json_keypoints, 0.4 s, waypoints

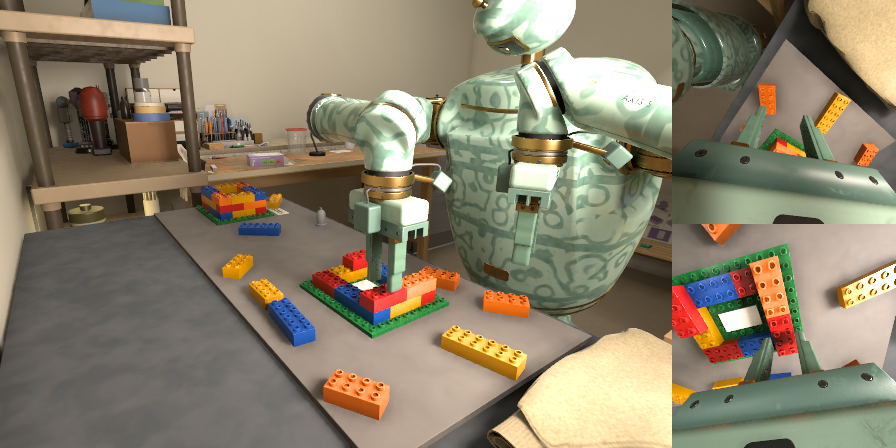R 517 58 76, 0 1 -100, -4 100 1, 32. L 364 171 123, 0 0 -100, 91 42 0, 48. Base. Camera 867 460 323, -53 -79 -30, -83 55 0
{"right": {"points": [517.1, 57.1, 195.7, 518.3, 32.6, 75.5, 516.5, 84.2, 76.0]}, "left": {"points": [364.3, 171.5, 243.5, 395.4, 185.3, 123.4, 333.5, 156.5, 123.5]}, "base": [0.0, 0.0, 0.000]}

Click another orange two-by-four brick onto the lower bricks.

{"right": {"points": [507.0, 7.4, 225.9, 510.6, -23.4, 105.6, 503.8, 40.8, 106.2]}, "left": {"points": [365.4, 123.1, 241.3, 396.5, 137.0, 121.3, 334.7, 108.2, 121.3]}, "base": [0.0, -0.1, 0.000]}
